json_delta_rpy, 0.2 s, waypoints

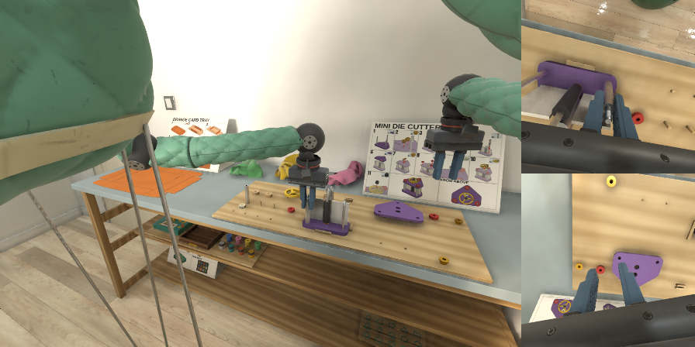R 687 -567 191, 0 0 -100, -31 95 0, 30. L 597 -219 85, 0 0 -100, 3 100 0, 14. Base. Camera -77 -389 458, 84 41 -36, 42 -91 -5

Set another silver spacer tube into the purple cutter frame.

{"right": {"position": {"x": 0.0, "y": -0.1, "z": 0.2}, "rotation": {"roll": -0.1, "pitch": -0.1, "yaw": 0.0}}, "left": {"position": {"x": -0.1, "y": -0.1, "z": 0.3}, "rotation": {"roll": -0.1, "pitch": -0.1, "yaw": 0.0}, "grip": 0.18}, "base": {"forward": 0.1, "left": 0.5, "turn_left": 0.0}}
